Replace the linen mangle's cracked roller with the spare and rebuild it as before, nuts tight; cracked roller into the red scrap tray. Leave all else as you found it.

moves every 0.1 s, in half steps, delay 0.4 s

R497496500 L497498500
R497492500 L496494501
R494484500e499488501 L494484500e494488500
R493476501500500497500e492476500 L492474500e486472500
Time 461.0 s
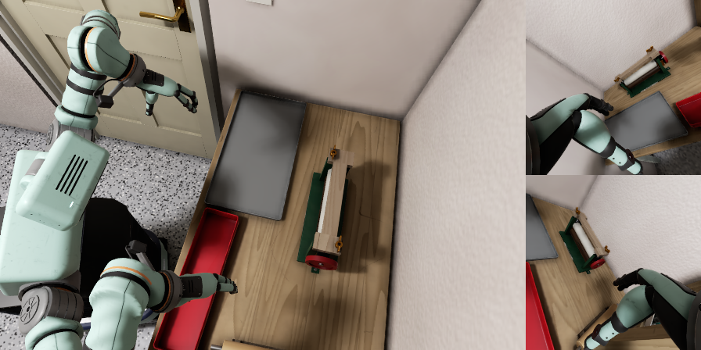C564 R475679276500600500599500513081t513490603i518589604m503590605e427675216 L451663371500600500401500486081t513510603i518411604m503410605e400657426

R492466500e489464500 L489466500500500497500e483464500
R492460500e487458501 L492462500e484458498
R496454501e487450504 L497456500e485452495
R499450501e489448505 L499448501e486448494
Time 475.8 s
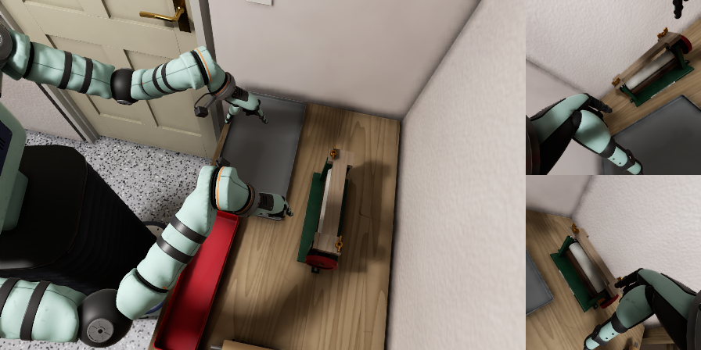C564 R509688319500600500600500501060t513489603i513588604m505537563e436661263 L496687382500600500400500499060t513511603i513412604m506464563e413684405

B551531464
L496496498 B546529468
B541526472
B533521476
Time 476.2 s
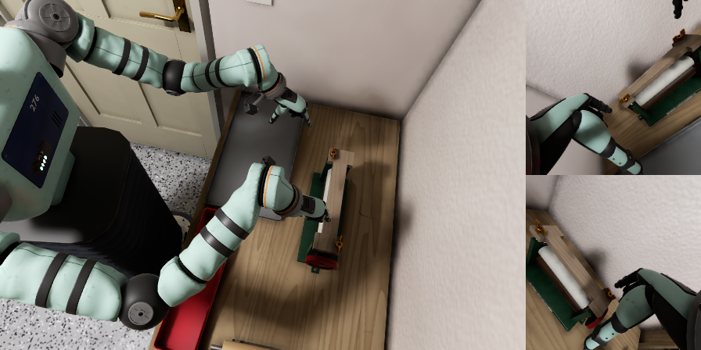C564 R530688316500600500599500489060t513489603i513588604m505537563e451661269 L525688380500600500401500511060t513511603i513412604m506464563e444684413

B524515482
B515510489
B506504496
hold
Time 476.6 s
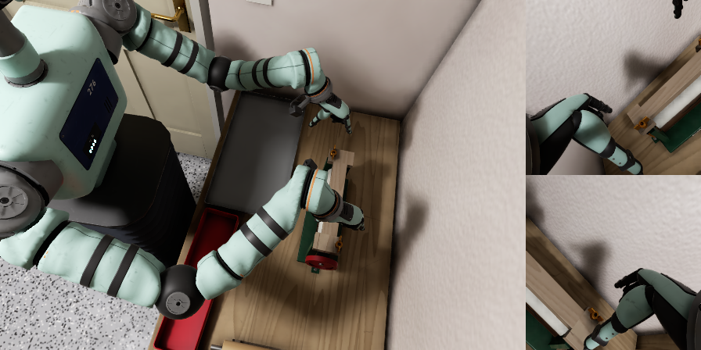C564 R549688313500600500598500479060t513489603i513588604m505537563e466661273 L551688377500600500402500521060t513511603i513412604m506464563e477684417

hold
hold
hold
hold
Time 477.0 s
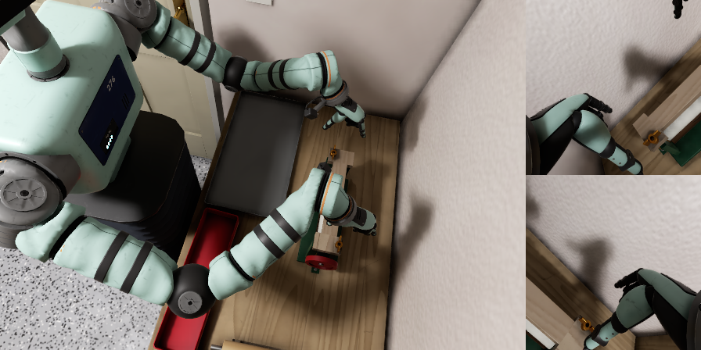C564 R552688311500600500597500477060t513489603i513588604m505537563e469661273 L554688375500600500403500523060t513511603i513412604m506464563e482684418

hold
hold
hold
R490510501t500503501i500497501 L489508500t500498501i500503501
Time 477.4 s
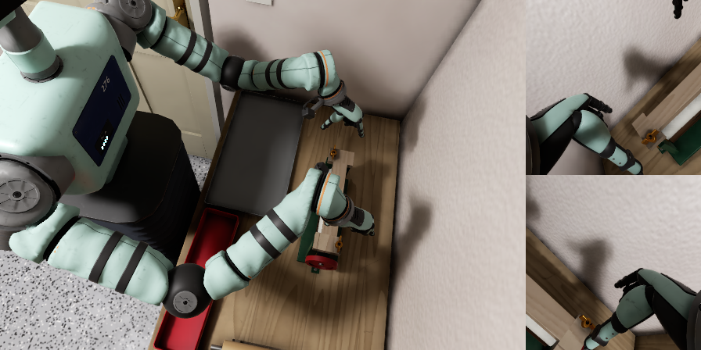C564 R552688311500600500597500477060t513489603i513588604m505537563e469661274 L554688375500600500403500523060t513511603i513412604m506464563e482684418

R486526502t500508501i500492501 L484526504t500492501i500509501
R482538504t500511501i500488501 L482540504t500488501i500512501
R479544504t500512500i500490500 L479548504t500488501i500510500
R484538504t500511500 L483540502
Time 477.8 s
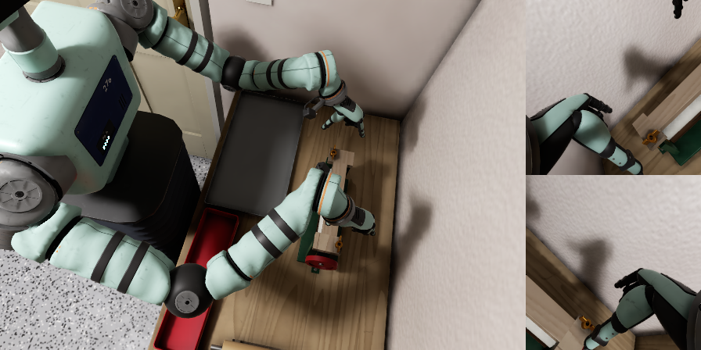C564 R551689311500600500597500477059t513490603i513587605m505537563e469662274 L554689375500600500403500523060t513510603i513413605m506464563e482685418

R491528503t500512500i500493499 L490526501t500495499i500506499
R496514501t500506500i500491500 L496512501t500497498i500509499
Rt500504500i500496500 Lt500493499i500503500
Rt500503500i500496500 Lt500491500i500504500
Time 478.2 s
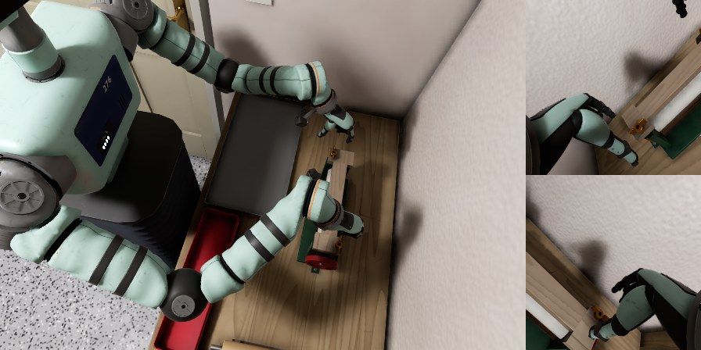C564 R548697312500600500597500477040t513502605i513574606m505537563e466666273 L550698376500600500403500523041t513498606i513426606m506464563e477689420

Rt500503500 Lt500491500i500511499m500500499
Rt500503500i500495500 Lt500499500i500502500m499500500
Rt501513498i501485497m501500498 Lt500499500i500502500
R499508499t500501500i499500500m501500500 L499508499i500496500
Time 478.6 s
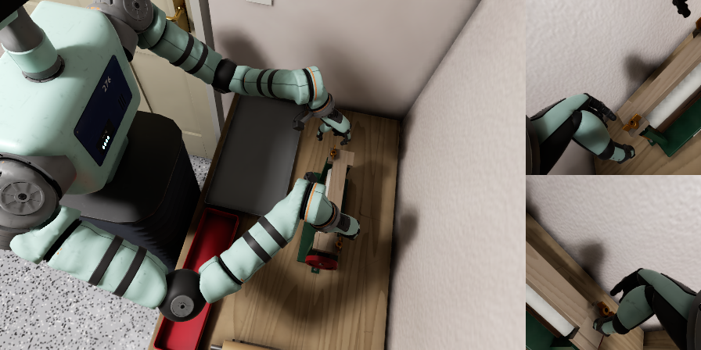C564 R548701312500600500597500477029t513510605i513567606m505537563e465668273 L550701376500600500403500523031t513492605i513432605m506464563e476691422

R501522499i499504500 L501522499
R499526501m500500501 L500528500
R493524501i500503500 L496524501
R489514503 L489514503
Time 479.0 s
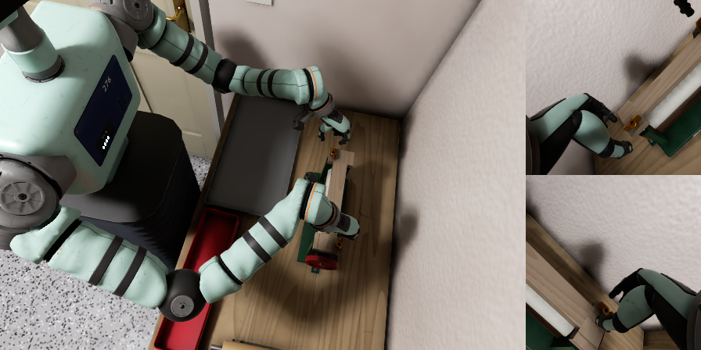C564 R548701312500600500597500477015t513519604i513557604m505536562e465668273 L550702376500600500403500523024t513487605i513437605m505464562e475691422

R486502502 L484502504
R484498501 L484496504
R486496502 L486496502
R487496504 L486498502500498500500
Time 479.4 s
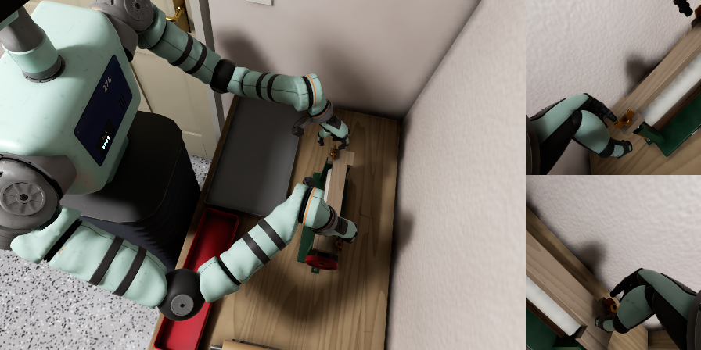C564 R547707312500600500597500477024t513514605i513564605m506536562e464670273 L550707376500600500403500523025t513486605i513435605m505464562e474692423

R486498502499498501500 L484498504i500503500
R483498502i500496500 L484496504i500506500
R482496504500500500500i500493500 L483496502i500509500
R482496504i501490500 L482498504i500511500
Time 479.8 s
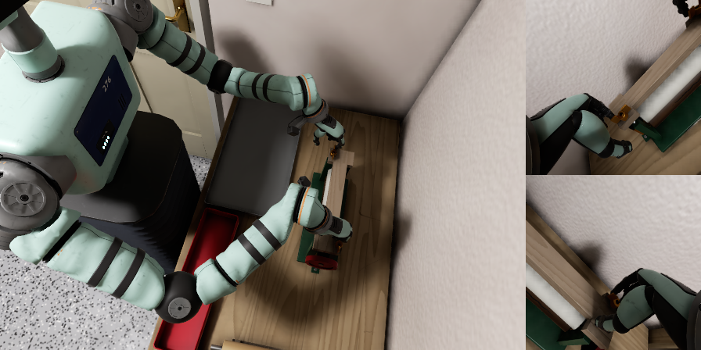C564 R545707313500600500597500477026t513514605i512568605m505536562e462672272 L547707376500600500403500522027t513486605i513431605m505464562e471694424

R480496502i501487500 L480498502i501515500
R477496502i501484499 L477496502i501518500
R477498502i501480499 L477496502i501522499
R474496502i501476499 L476498501i502526499
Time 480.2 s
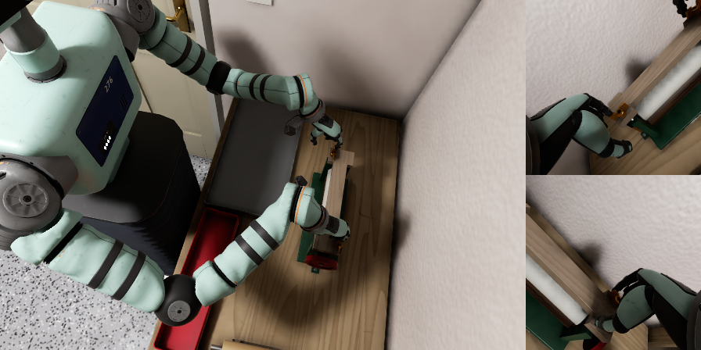C564 R543707313500600500597500478029t513514605i512575605m505536562e461673271 L545707377500600500402500522030t513486605i512425605m505464562e470696424

R473496501i501472498 L473496501i502530498
R474496502i501468497 L474496502i503534497
Ri501464496 Li504537496
Ri501461495 Li505536495
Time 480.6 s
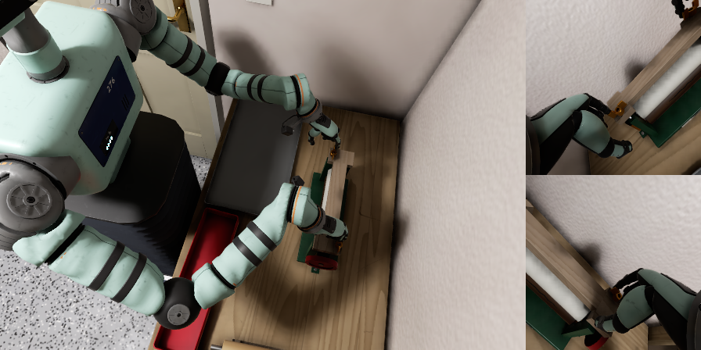C564 R541707313500600500597500478032t513514605i513581605m505536562e460674270 L544707377501600500402501522033t513486605i511419605m505464562e468697424

Ri502459494
Ri501490498 Li499489503
Ri499514504 Li498480505
R510504499i498519505 L510502499i498481504
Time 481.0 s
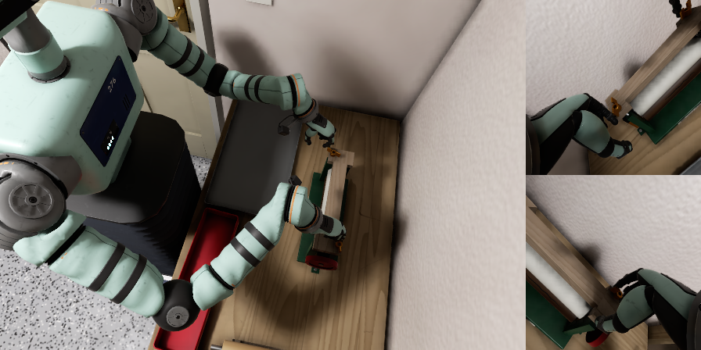C564 R539707313500600500598500478021t513514605i513559604m505536562e459675269 L541707377500600500402500522016t513486605i515453602m505464562e467698424

R508502500i499515503 L507502499
R503498500i499507501 L504500499
R501498499 L504502499i499491501
R503500497 L504502496i499489501
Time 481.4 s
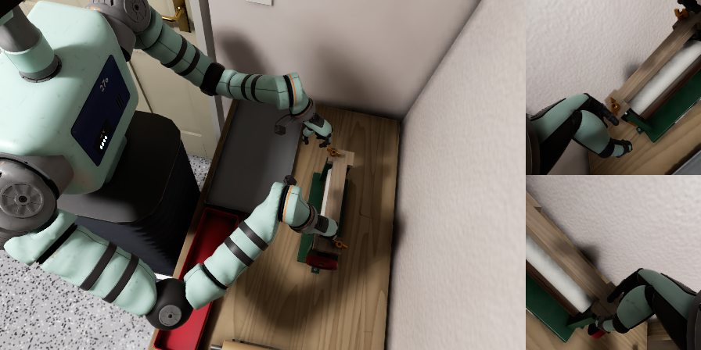C564 R538707313500600500597500478020t513514605i514557605m505536562e459675270 L541707377500600500402500522021t513486605i514442605m505464563e467697424

Li499488501
Ri500501500 Li499487500
Li499485500
Li499484500
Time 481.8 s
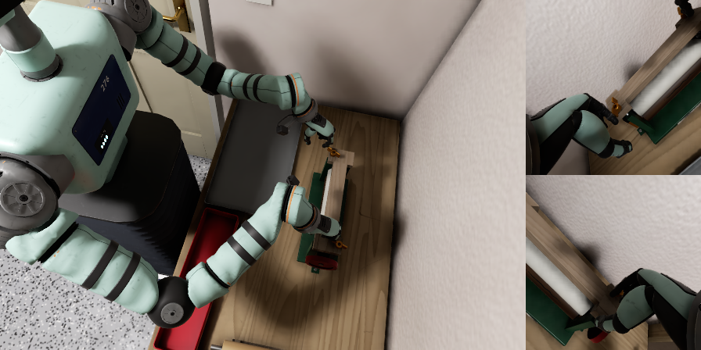C564 R539707313500600500597500478024t513514605i513564605m505536562e460674270 L541707377501600500402501522021t513486605i513443605m505464562e468697424

Li500482500
Li500482500
Li500481500
Li501481500
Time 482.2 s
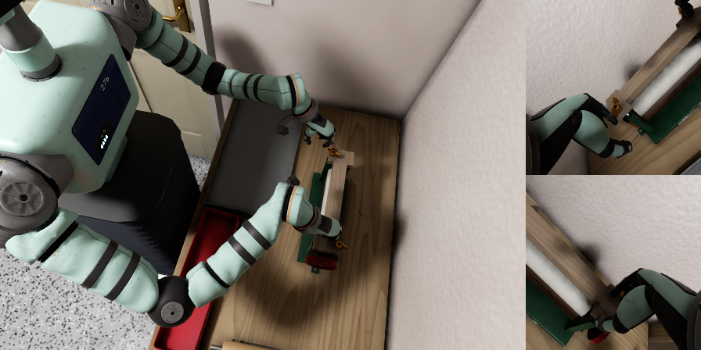C564 R539708313500600500597500478024t513514605i513565605m505536562e460674270 L541707377501600500402501522021t513486605i512442605m505464562e468697424

hold
Li502482499
Li502482499
hold
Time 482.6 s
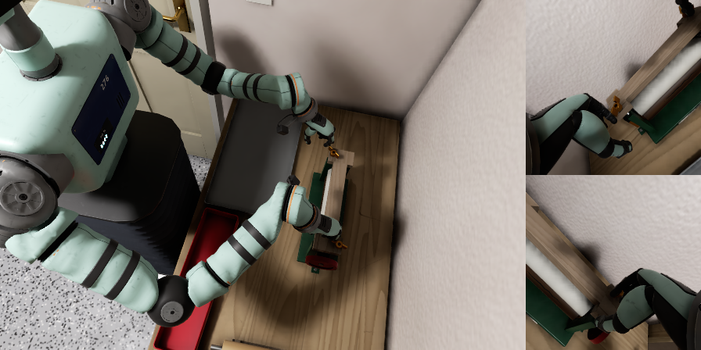C564 R539708313500600500597500478024t513514605i513565605m505536562e460674270 L541707378501600500402501521023t513486605i512438605m505464562e468697424

Li503484499
hold
Li504485499
hold
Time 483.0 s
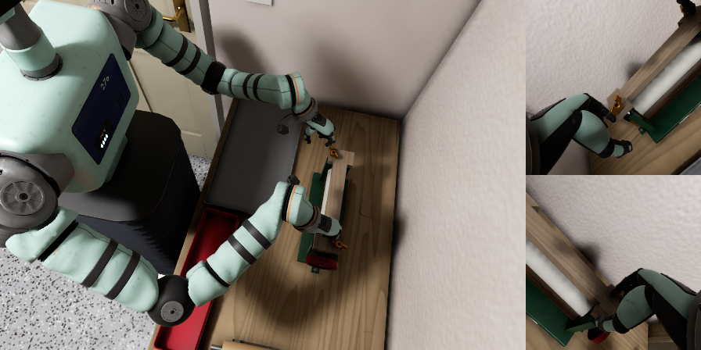C564 R539707313500600500597500478024t513514605i513565605m505536562e460674270 L541707378501600500402501521025t513486605i511435605m505464562e468697424

Li505486500
R504500499 L506500489
R516500502 L524500494
R521500502 L535502497i506488500
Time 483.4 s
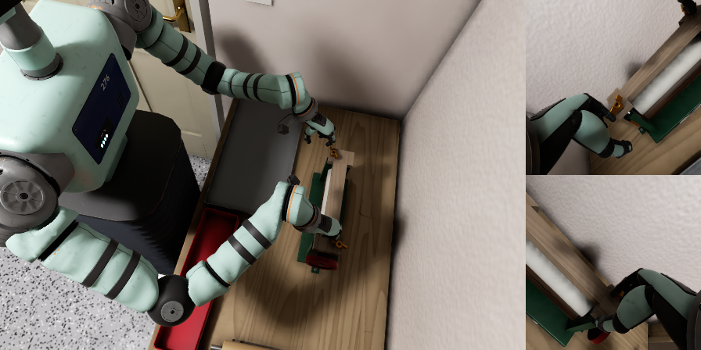C564 R539707313500600500597500478024t513514605i513565605m505536562e460674270 L541708378501600500402501521025t513486605i511434605m505464562e468697424

R516500496 L524502491i505489500
R502500490 L503500486i503495500
R478496480 L472494485i497509500
R467492471e480502464 L455492479i497512500
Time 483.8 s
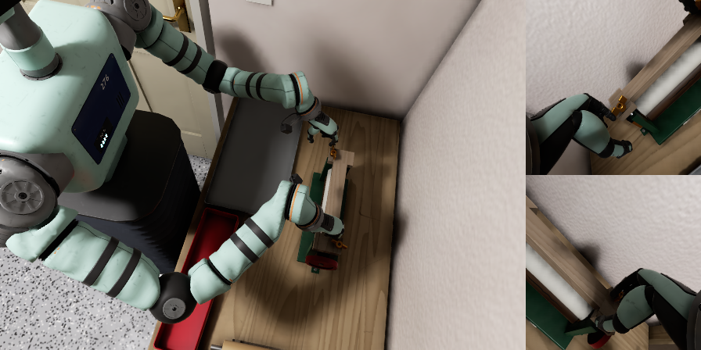C564 R541707314500600500597500478024t513514605i513565605m505536562e461674271 L545708379501600500402501521026t513486605i513433606m505464562e469696424

R481494457 L470494465i498512500
R504494446i497496499 L491494450i501518500
R527496453 L513492447i504522501
R543498470i497507501 L528492454i505526500
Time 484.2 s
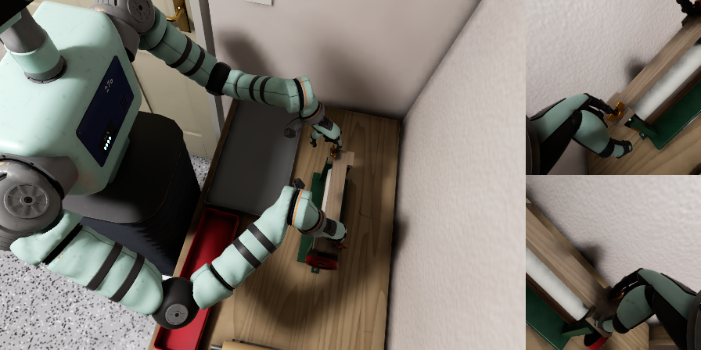C564 R541708311500600500598500479026t513514605i516568606m505536562e459674268 L544708375500600500402500521032t513486605i512420605m505464562e469697423

R543500493i496516502 L537496484i505525499
R535500516i495525504 L538498517i503516497
R515506536i493530504 L522500540e506494536
R493506542i494534503 L500500550i500499500
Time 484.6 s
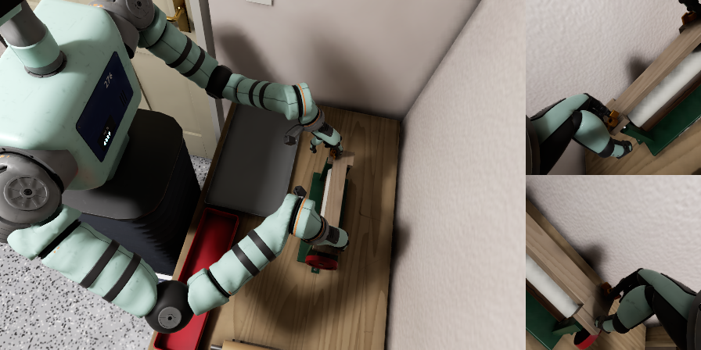C564 R544707307500600500598500480016t513514605i516548602m505536562e459672266 L546708370500600500402500521028t513486605i511429605m505464562e471695418

R470508529i495528500 L475502540i499494502
R456498509i501501500 L454502521i498492502
R454492483i503490501 L449494493i498493501
R466494464i503488501 L457494469i499500500
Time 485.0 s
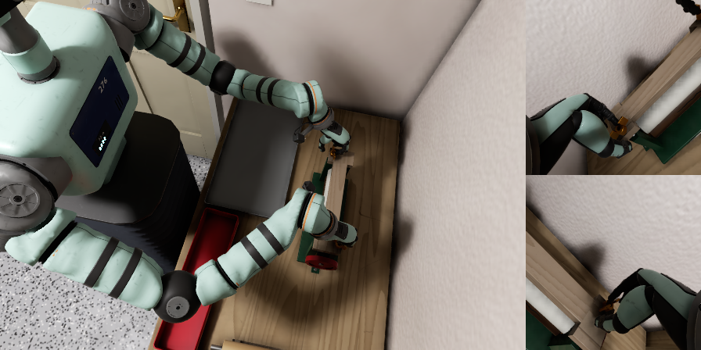C564 R547707311500600500598500478026t513514605i511569605m505537562e464671274 L551707374500600500403500522019t513486605i515446603m505464562e475692422

R490496452i500487500 L477496453i501509500
R511498445i497484499 L499496443i503517501
R530498453i494485499 L520494445i504519500
R539498463i493488498 L531494454i504520500
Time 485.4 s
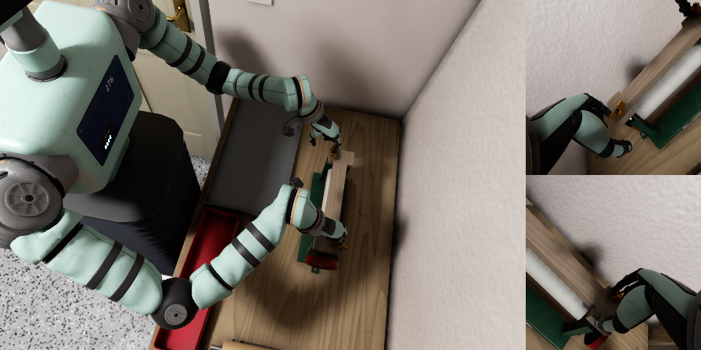C564 R540708311500600500598500479030t513514605i517577606m505537562e459674268 L543708376501600500402500521031t513486605i510422604m505464563e469696423

R536498483i493493499 L533494477i504518499
R521498519i495494499 L526494516
R499496551i498503501e518494533 L506496550i500497500
R477492557i500506501 L484498559i499492501
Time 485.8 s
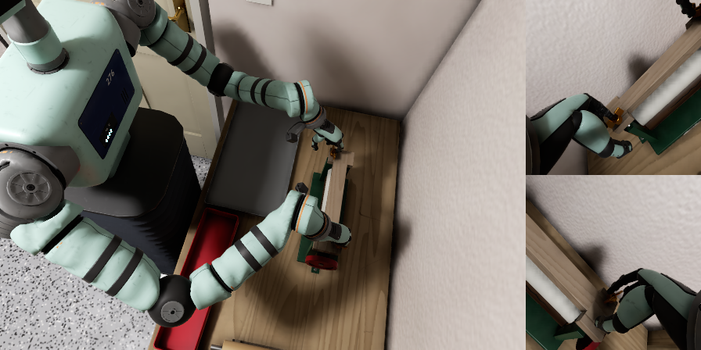C564 R546707307500600500598500480024t513514605i517563605m505537562e461672268 L548708370500600500402500520025t513486605i512434605m505464562e474693417

R460494533 L464498540
R453496500 L453498509i499496500
R460498469 L457496475
R476498451 L469496453
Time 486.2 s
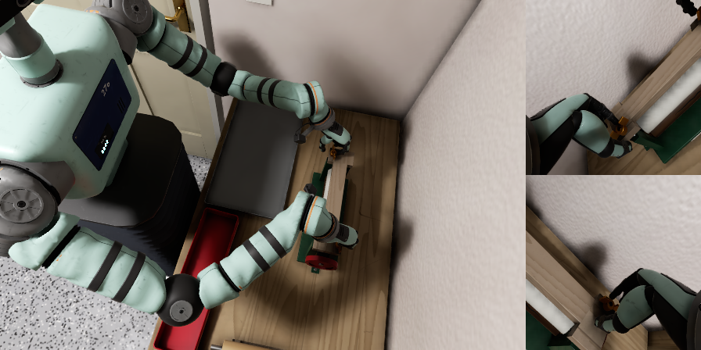C564 R548708310500600500598500478022t513514605i512560605m505536562e464670273 L551707373500600501402500522021t513486605i514441605m505464562e475692421

R498496449 L487494443i503514501
R520496454i499500499 L507494444i504519501
R538498467i498504500 L525494448i505521500e534474481
R546502484i497510501 L535494458497510500500i505521499
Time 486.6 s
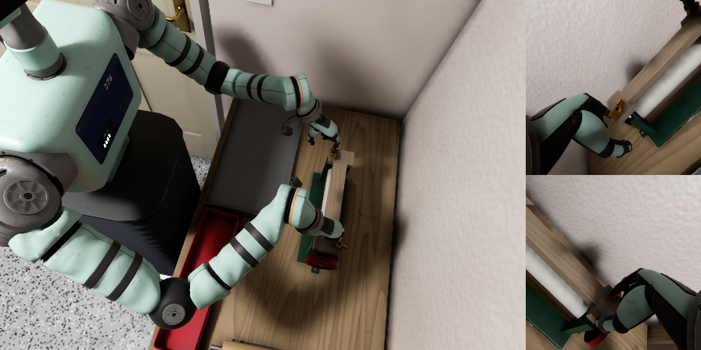C564 R540707310500600500598500478024t513514605i514564606m505536562e458674267 L543708375500600500402500521031t513486605i509421604m505464562e469696422

R539504507500504500500i497517502 L535498497500510500500i504520498
R526504530500508500500i496524503 L527498535500510500500i502508499
R503506550500510500500i496528503 L504500551499510501500i500498500
R479504550499510501500i497526502 L480500549499510501500i499491501
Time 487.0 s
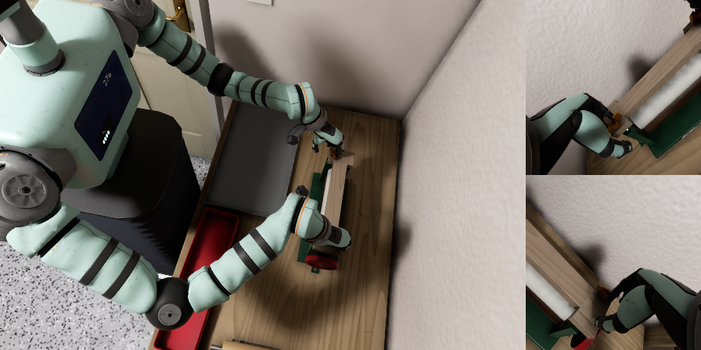C564 R546706306500600500598500479015t513514605i515547602m505536562e461671269 L548707369500600500402500521023t513486605i513438605m505464562e475692418

R464506537501508501500i498526501 L464500532500508500500i498491501
R460502507500508500500 L456500506500508500500i498494501
R464496474500508500500i502501500e481508471 L460496478500510500500i498499500
R478496457501510501500i502493502 L471496458500510500500i499506500
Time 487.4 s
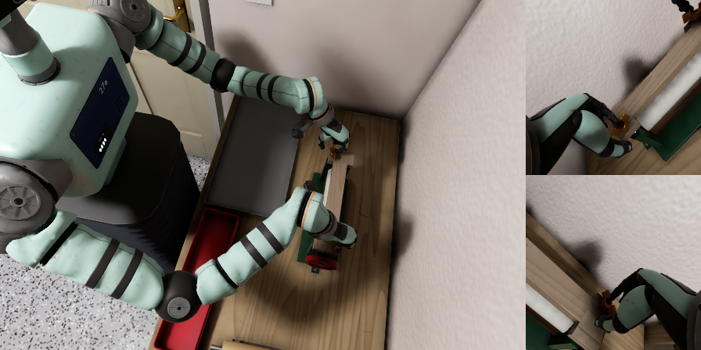C564 R546706309501600499596499472022t513514605i512560604m505537562e464671274 L550707374500600500404500527021t513486605i515442604m505464562e475691423

R501496452500510500500i500487502 L494496448501510501500i502513501
R521500458500510500500i498484502 L514496445500512503500i503517501
R539502477500510503500i499485500 L533498468499514501500i504518500
R545498507501510501500i500491500 L541500494499514501500i504515499
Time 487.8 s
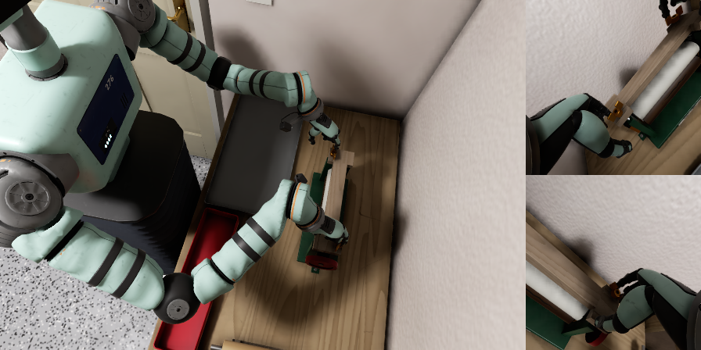C564 R541707311501600500594499467035t513514605i514585603m505537562e460675272 L544707376501600500406501533031t513486605i510423605m505464563e470695427

R533496535500510500500 L535498528500512500500i502510499
R511494550499510499500 L514496547500510500500i500499500
R485492551499510499500 L487494551499510499500i499494501
R464494537499510499500 L464494537499510499500
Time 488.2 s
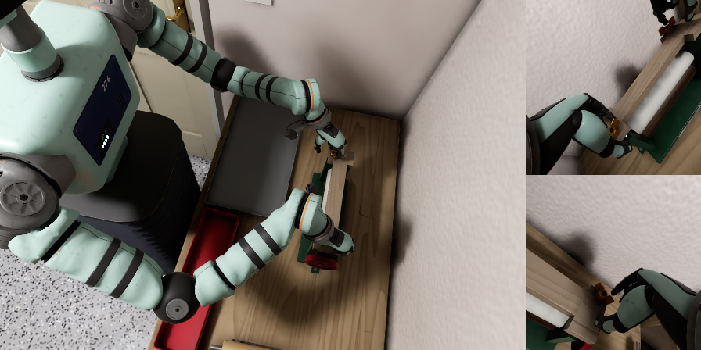C564 R548707305500600500591500459025t513514605i512566605m505537562e464671274 L550707369500600500409500541023t513486605i513439605m505464562e476690423

R453496509500508500500 L453496512500510500500
R454498483500508500500e481520480 L455496485501510501500
R470498462500510500500e485510473 L467498462501510501500
R488496453501510501500i500497500 L482498446499510501500i503511500
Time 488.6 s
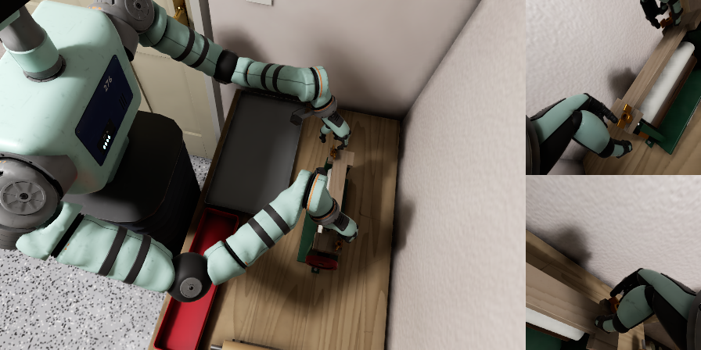C564 R548707315500600499588500452025t513514605i512566606m505537562e466671281 L550707378500600500412501547023t513486605i513438605m505464562e475690429

R511496454501510501500 L507496446500510500500i503505500
R532500461500512500500i498502500 L531496460500512500500i502502500
R547502486500510500500i498506500 L547500486500512500500i501498500
R548502515500510500500i499507500 L548500515500510500500i500496500
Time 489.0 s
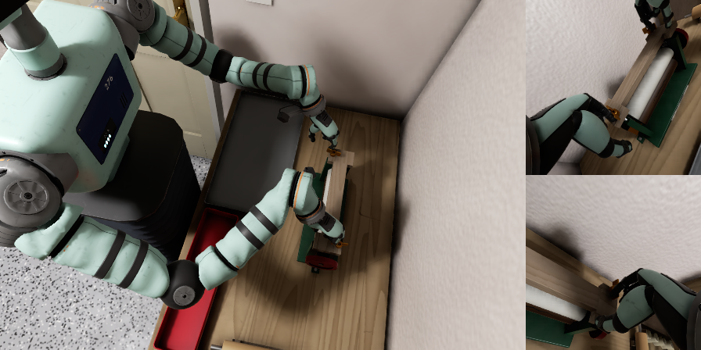C564 R541706311500600500584500446023t513514605i514561605m505537562e462676277 L543707375500600499415500553024t513486605i512437605m505464562e472693430

R524498540500510500500i499506500 L526498539500508500500i500495500
R503494547499508499500i500505500 L504496545500508500500i499494500
R494492528 L495496530i498495500
R494494508i501499500 Li498496500
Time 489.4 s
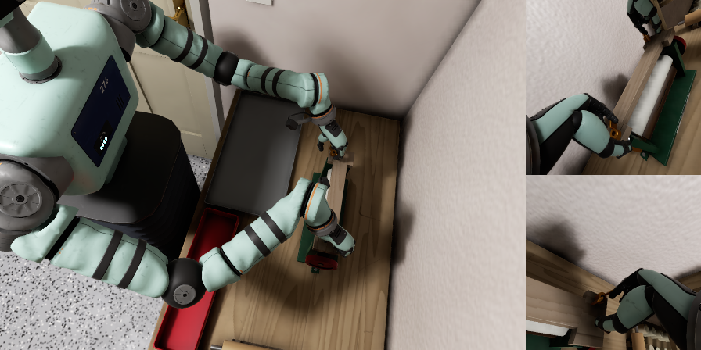C564 R548707306500600500580500440023t513514605i512562605m505537562e465672279 L550707370500600500420500560022t513486605i514441605m505464562e477689427

Ri501498500
Li499501500
Ri500498500
Ri500499500 Li500502500
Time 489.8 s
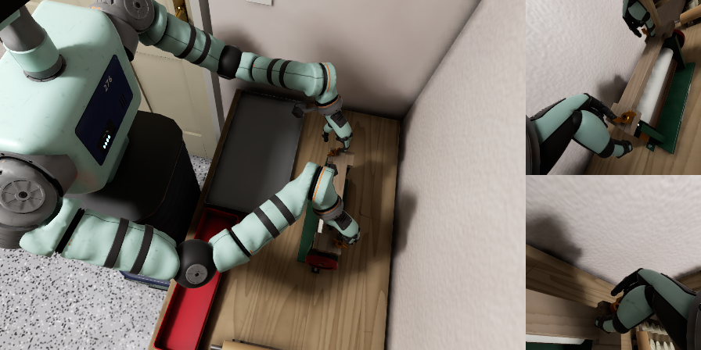C564 R550707313500600499577499437026t513514605i512567605m505537562e468670287 L552707377500600500423500564026t513486605i513433605m505464562e478687431

R493494501 L493496501
R489492500 L490494501
R490492498 L490492501i500502500
R493496498 L490494501i501504500
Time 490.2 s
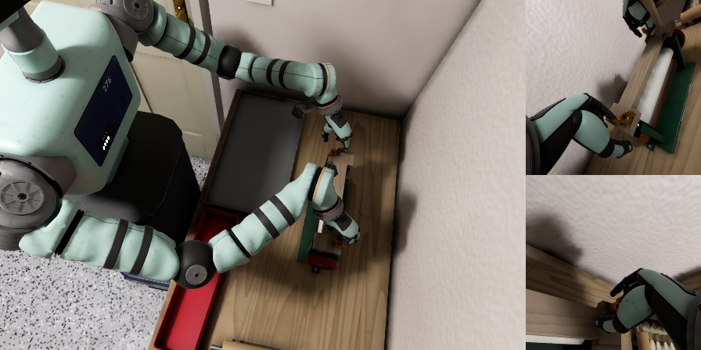C564 R550707313500600499577499437024t513514605i513565605m505537562e468670287 L552707377500600500423500563025t513486605i512434605m505464562e478687431

hold
Li501505500
R496496501 Li501506500
hold
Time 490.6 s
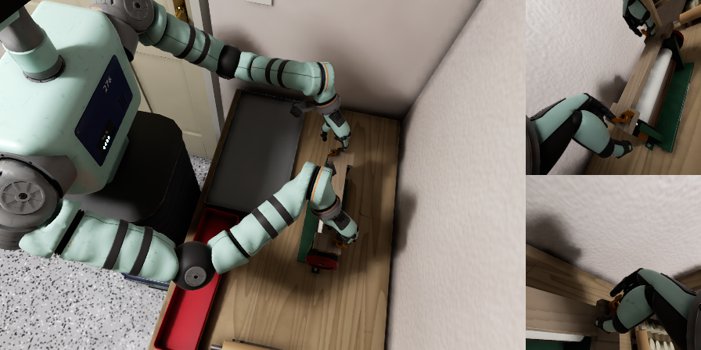C564 R549706313500600499577499437024t513514605i513565605m505537562e468671286 L551706377500600500423500563026t513486605i512432605m505464562e477688432

Li501506500
Li500506500
Li500506500
hold
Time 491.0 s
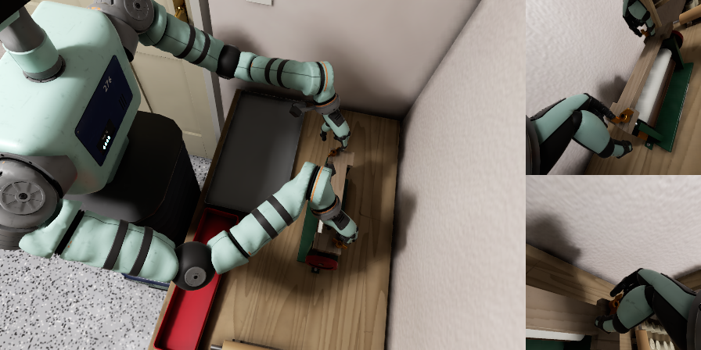C564 R549706313500600499577499437024t513514605i513565605m505537562e468671286 L551706377500600500422500563026t513486605i513433605m505464562e477688432

Li501506499
R487498510 L486500508
R473500523 L471504522
R460500513 L460502516
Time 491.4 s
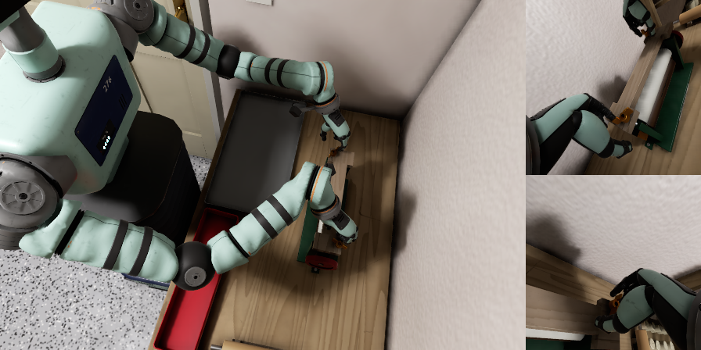C564 R548706313500600499577499437024t513514605i513565605m505537562e468671286 L551706377500600500422500563025t513486605i512435606m505464562e477688432

R455498493e481522477 L453500495
R465496472 L464498471
R483498456 L484498454
R507498452 L507498452
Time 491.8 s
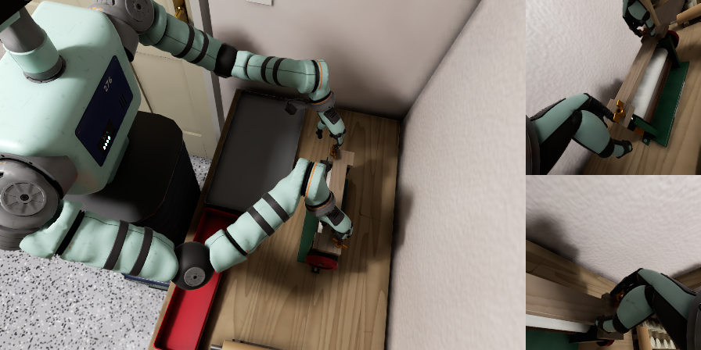C564 R544707316500600499577499437024t513514605i513565605m505537562e465675286 L546707380500600500423500563024t513486605i513436605m505464562e474690435

R529498458i499501500 L528498460i501500501
R542500480 L540498481i500497501
R545500504i499504501 L544498508i500495501
R533498529 L532496531i499495500
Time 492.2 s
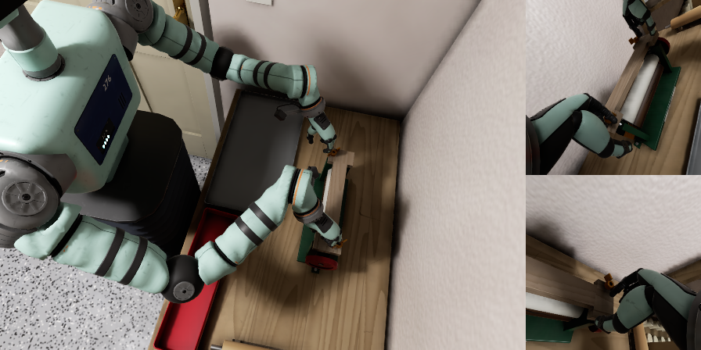C564 R540706309501600499578499437023t513514605i514562605m505537562e462677280 L543707373500600500422500563021t513486605i513441605m505464562e474691431

R514496547500500500500i499504500 L513496546i499494500
R487494548i500502500 L489496546i499494500
R467494537 L468496539i499495500
R454496516e483522488 L456496517i499499500
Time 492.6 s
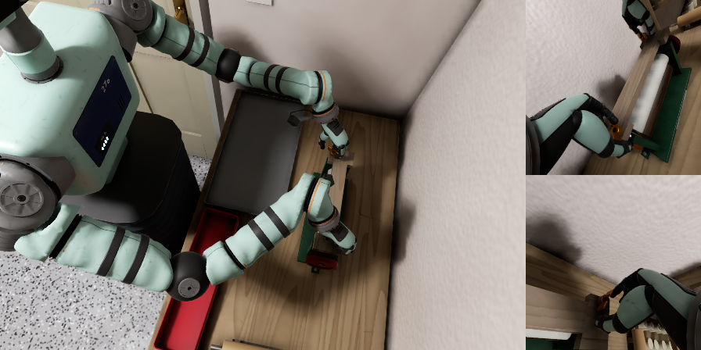C564 R549707309500600499577500436024t513514605i512564606m505537562e467671284 L551707373500600500423500563022t513486605i514440605m505464562e478687429

R451496494i501495500 L452496496i499503500
R463496472i501493499 L463496472i499507500
R479496454i500493499 L477496453i502509500
R503496448i499495499 L498496449i502506500
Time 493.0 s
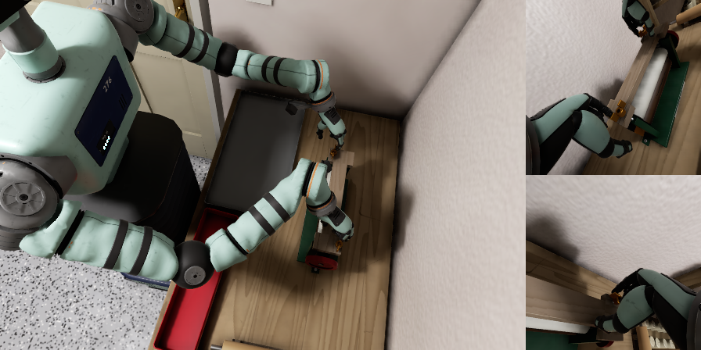C564 R544706316500600499577500436027t513514605i512571606m505537562e466674286 L546707380500600500423500563028t513486605i513428605m505464562e474689436

R527498455 L524498455i502504500
R541498483i500501500 L540500478i501500500
R545500510 L544500508e519486485
R532498533 L532498533i500497500
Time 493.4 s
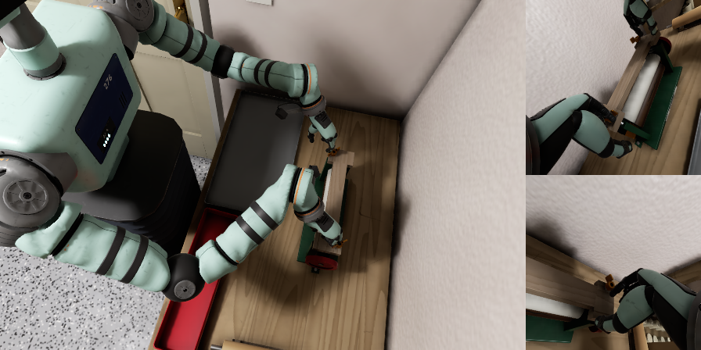C564 R540706309500600499577499437024t513514605i513563605m505537562e462677280 L543707373500600500422500563023t513486605i512438605m505464562e474690432

R512494547 L512496547i499496501
R486492543 L486494546i499496501
R465494533 L467496537
R454496513e483522488 L456496514i499500500
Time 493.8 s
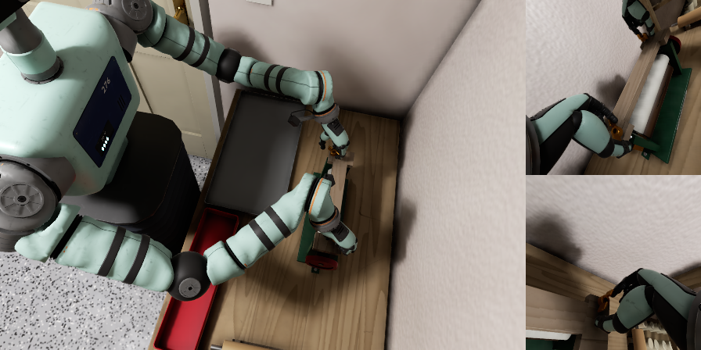C564 R549707309499600500577500436024t513514605i513564605m505537562e467671285 L551707373499600500423499563023t513486605i514439605m505464562e478687429

R454496492 L452498493i499504499
R465498469 L463498472i500506499
R483498456 L479496454i501507499
R505498453 L501496452i502506500
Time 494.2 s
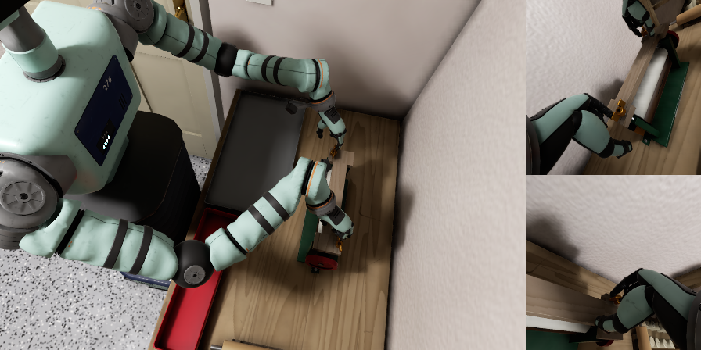C564 R544706316500600499577500437024t513514605i513564605m505537562e466674286 L546707380500600500423500563027t513486605i513430606m505464562e474690435

R528498463 L526498461i501502500
R540496484 L540498484i500500501
R542496510 L544496511
R529496533 L529496533i500499500
